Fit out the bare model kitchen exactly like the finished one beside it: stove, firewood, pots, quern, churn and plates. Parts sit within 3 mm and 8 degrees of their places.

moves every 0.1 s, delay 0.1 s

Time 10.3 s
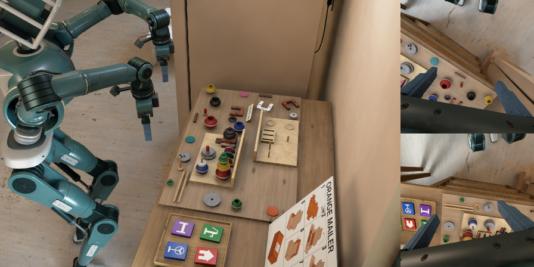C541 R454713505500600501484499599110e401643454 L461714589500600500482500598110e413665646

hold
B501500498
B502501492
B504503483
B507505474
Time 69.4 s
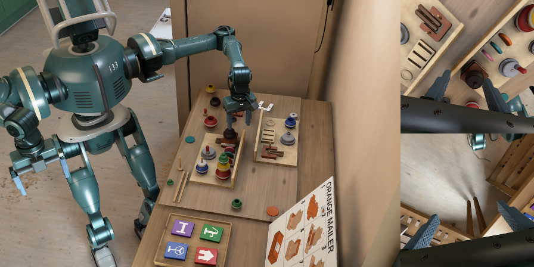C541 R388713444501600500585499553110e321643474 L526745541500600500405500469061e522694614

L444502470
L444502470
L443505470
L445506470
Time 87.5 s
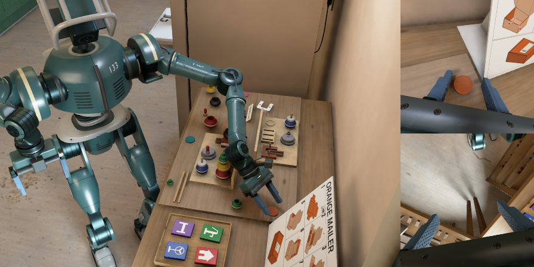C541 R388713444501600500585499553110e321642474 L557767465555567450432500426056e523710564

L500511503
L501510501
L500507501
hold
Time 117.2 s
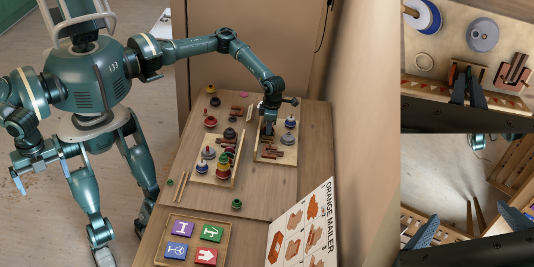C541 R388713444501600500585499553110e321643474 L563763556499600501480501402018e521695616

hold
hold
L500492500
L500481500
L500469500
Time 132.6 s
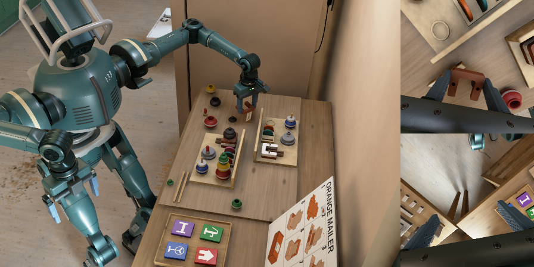C541 R415713424501600500568499573110e343643434 L544755581500600501408500460059e490693632

L507495474500534500500
L508496474499534500500
L508496475500534500500
L507497475500534500500
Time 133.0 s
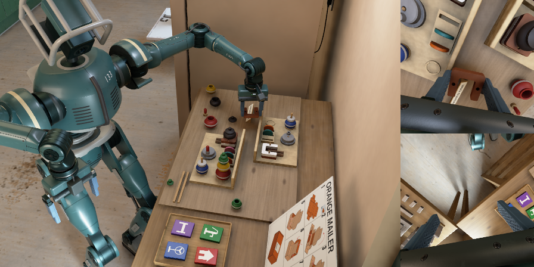C541 R415713424501600500568499573110e343643434 L547753570500600501401500511059e497694625

Re499500500 L508497474500535500500e515498482
L508498474500535500500
L508497475500534500500
L507499475500534500500
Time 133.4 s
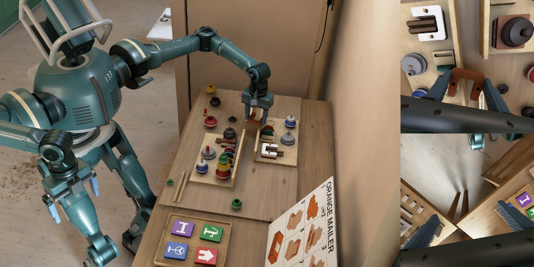C541 R415713424501600500568499573110e343643434 L551752558500600500420500560059e504694616

L508499475500534500500
L508499475500534500500
L508500475500534500500
L508502475499535499500
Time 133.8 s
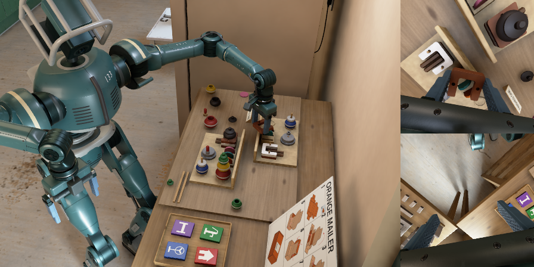C541 R415713424501600500568499573110e343643434 L554752547500600500461500592059e509695606

L507503475499534500500
L507506476500532500500
L506509477500530500500
L505512484500523500500e505500484
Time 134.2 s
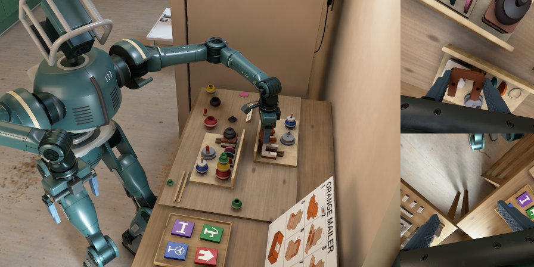C541 R415713424501600500568499573110e343643434 L557755536500600500508500600059e512696596

L503512490500514499500
L501507496500506499500
L500503499
hold
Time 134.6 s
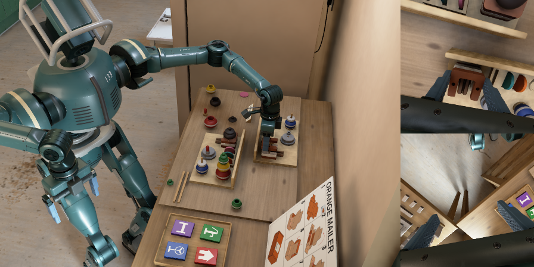C541 R415713424501600500568499573110e343643434 L558758534500600500521500598059e513696594

hold
L501502500
L502504501500499500500
L502503501
hold
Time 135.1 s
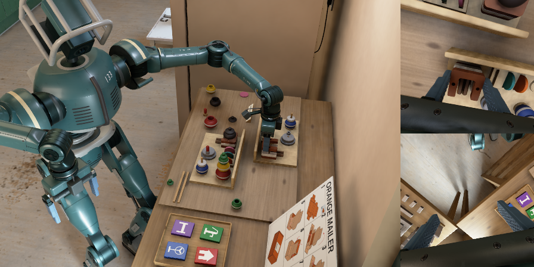C541 R415713424501600500568499573110e343643434 L558759534500600500520500598059e513697593

hold
L500503499
L500507499
L500508500
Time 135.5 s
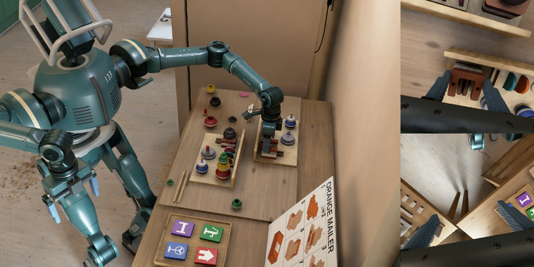C541 R415713424501600500568499573110e343643434 L558761534500600500520500598059e513697593

L500507500
L500505500
hold
hold
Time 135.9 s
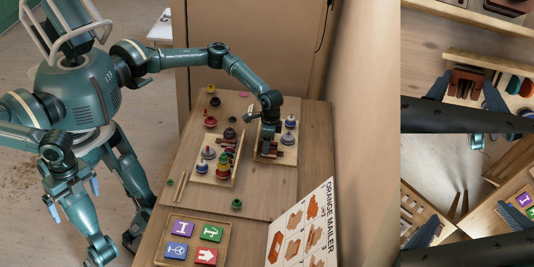C541 R415713424501600500568499573110e343643434 L558763534500600500520500598059e513698593

L500500500499500500516
hold
hold
L500500500
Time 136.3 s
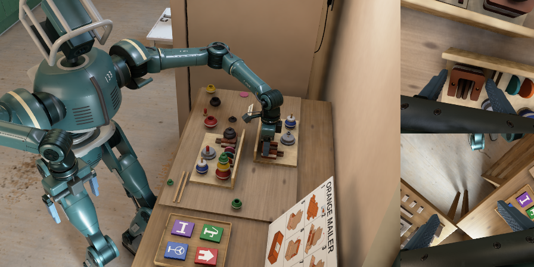C541 R415713424501600500568499573110e343643434 L558763534500600499520501598075e513698593

hold
hold
L500491501
L498481504500498500500
L490478516500489500500
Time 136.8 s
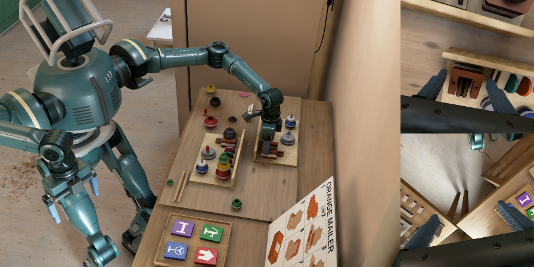C541 R415713424501600500568499573110e343643434 L557758535500600499517501598075e513697594

L481480532500479500500
L475487545500472500500
L470494552500467501500
L468500553500466501500
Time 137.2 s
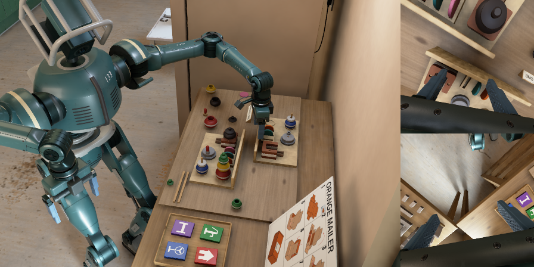C541 R415713424501600500568499573110e343643434 L546753555501600499473501596075e505695614

L468503554500465501500
L469505554500465501500
L469505554500465501500
L468506554500465501500
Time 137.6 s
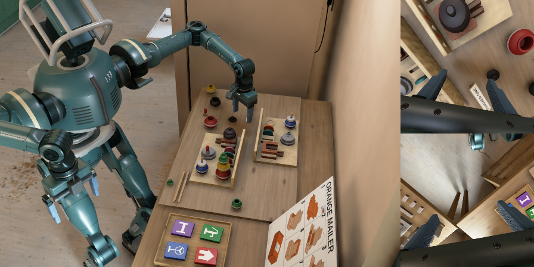C541 R415713424501600500568499573110e343643434 L534754576501600499432501574075e487693635

L468507553500466501500e450496533
L468507554500466501500e447498528
L469507553500465501500e446496523
L470509550501467500500e447495518
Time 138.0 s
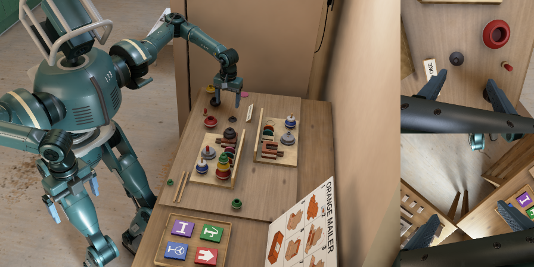C541 R415713424501600500568499573110e343643434 L521757600500600499404500529075e464691648

L474509544501472500500e454496512
L482509532500479501500e468496507
L489508520500487501500e482497503
L494505510e491500501
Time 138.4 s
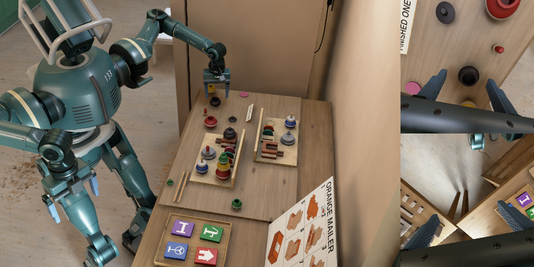C541 R415713424501600500568499573110e343642434 L512762616500600500400500495075e449689652

L498501503500499500500
L500500500500500500500
hold
L500501500500500500491
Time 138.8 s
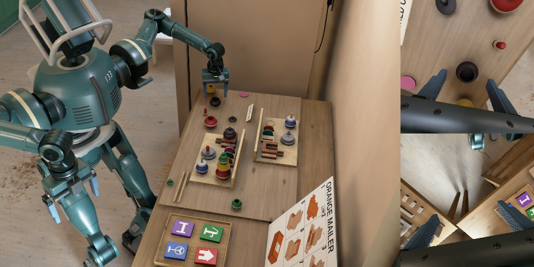C541 R415713424501600500568499573110e343643434 L512762616500600500400500495074e448690652

L500505501
L500510501
L500514501
L500514500
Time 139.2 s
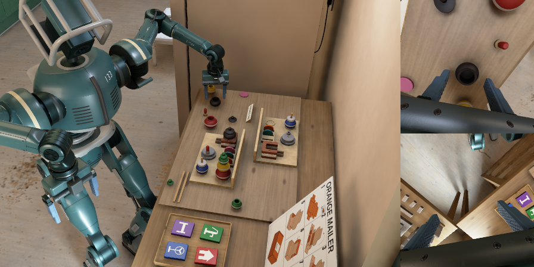C541 R415713424501600500568499573110e343643434 L512767616500600500400500495066e449690652

L500513500
L500511500
L500507500
hold
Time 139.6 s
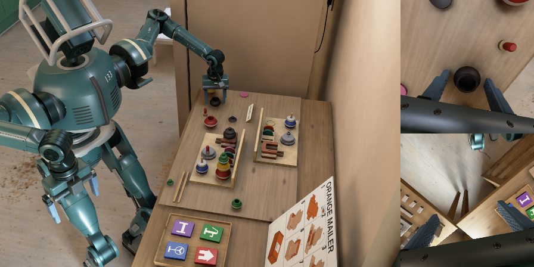C541 R415713424501600500568499573110e343643434 L512770616500600500400500495066e451690652

hold
hold
L500499500500500500478
hold
L500500500
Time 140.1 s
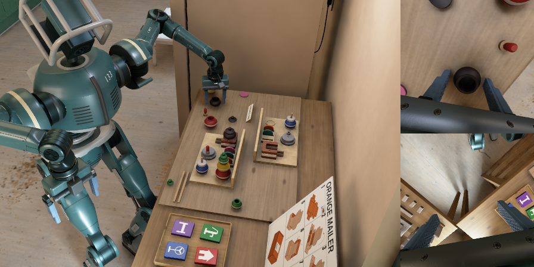C541 R415713424501600500568499573110e343643434 L512770616500600500400500495055e450690652

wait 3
L500501500500500500493
hold
hold
L500501500500500500504
hold
hold
L501493499e499501500
L503485495e500501500
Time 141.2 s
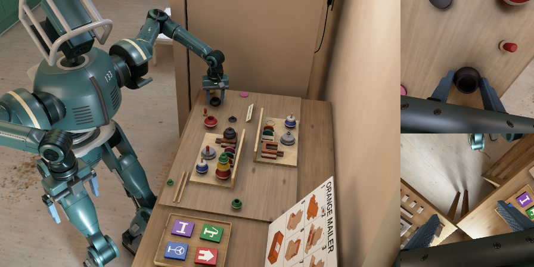C541 R415713424501600500568499573110e343643434 L512769616500600500400500495049e450690652

L511482482500498500500e513502498
L520484467500497500500e531504494
L526486458500496500500e543505489
L528488455500496500500e547505485
